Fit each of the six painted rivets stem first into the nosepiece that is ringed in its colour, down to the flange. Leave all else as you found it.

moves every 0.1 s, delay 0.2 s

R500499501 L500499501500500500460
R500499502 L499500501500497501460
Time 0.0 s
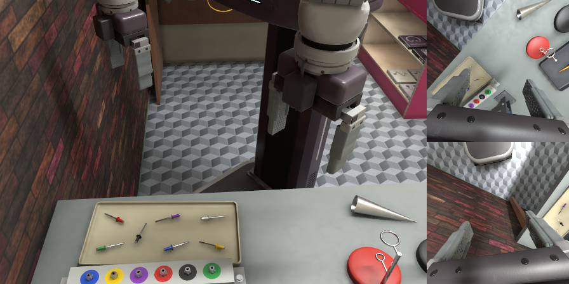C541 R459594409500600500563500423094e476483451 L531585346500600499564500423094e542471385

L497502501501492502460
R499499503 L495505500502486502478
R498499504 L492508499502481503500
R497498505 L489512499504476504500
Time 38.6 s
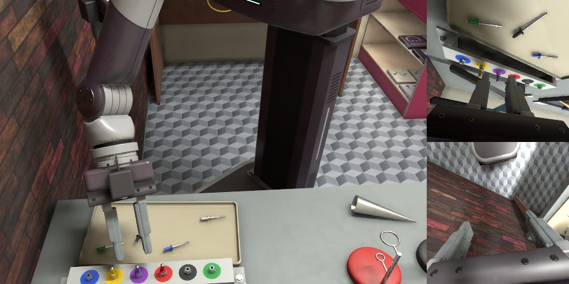C541 R451590419500600500563500423094e472479458 L469620328508579439596511527030e497515386

L500504521518516510500
L500504516513512504500
L500505513510510501500
L499505512509509501500
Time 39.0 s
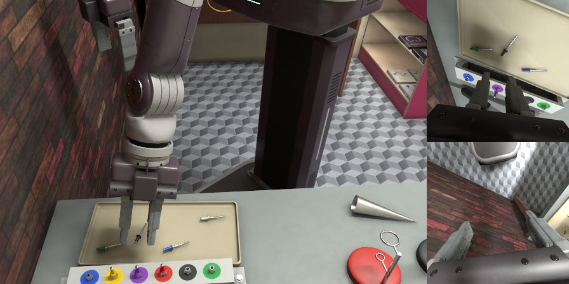C541 R451590419500600500563500423094e472479458 L469622336480592465597524506030e505509380

L499503512508509502500
L499503512508509501500
L500503510507507498500
Re499501499 L500503507506506496500e500507499
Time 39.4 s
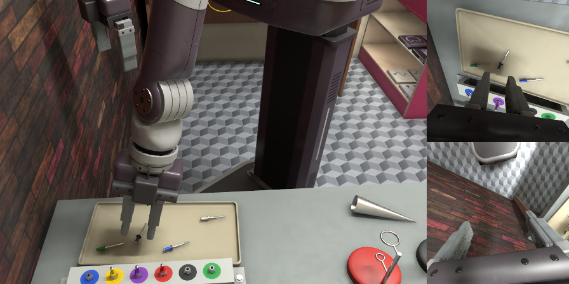C541 R451589419500600500563500423094e472478458 L468624341474595482597525495030e504507374

L500503505505506495500e501508502
Re501504504 L502501506504507495500e501507503
L501498506504506496500
L500501506505506496500
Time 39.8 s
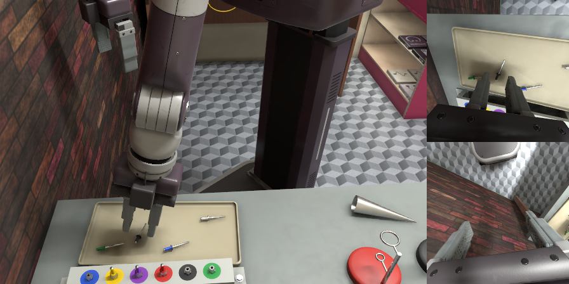C541 R451590419500600500563500423094e472478458 L468626344479597491597519487030e504510374

L499503506505507495500
L499503507505509491500
L500504508505510487500
L500503505504508489500
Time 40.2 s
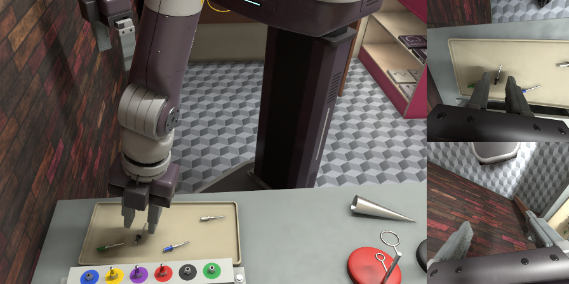C541 R451590419500600500563500423094e472478458 L468627346486599500597514479030e502513374

L500501503502505493500
L500499502500502496500
hold
hold
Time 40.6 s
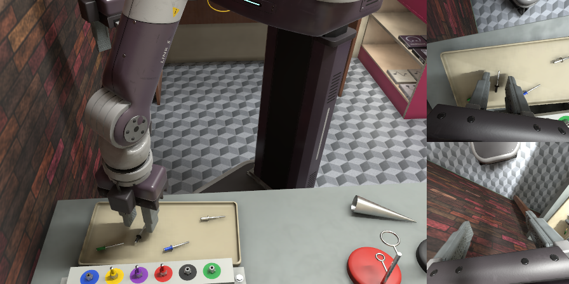C541 R451590419500600500563500423094e472478458 L468629348501600505595501470030e499518376

L501503501500500501487
L502507502
L502508502
L501506501
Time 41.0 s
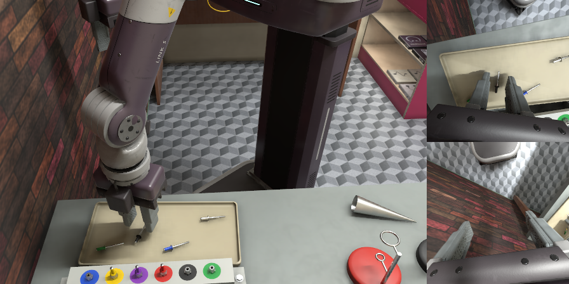C541 R451590419500600500563500423094e472478458 L468630348501600505595501470016e499519376

L500504501
L500502501
hold
hold
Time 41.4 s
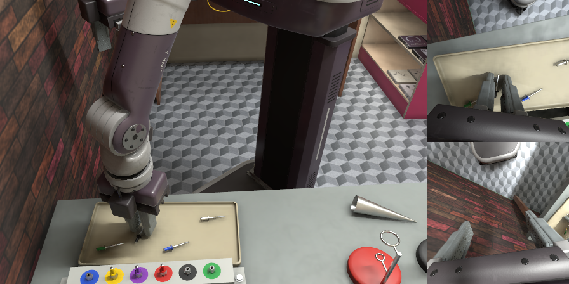C541 R451590419500600500563500423094e472478458 L469633348501600505595501470017e499521375

L501499501500499500483
hold
hold
hold
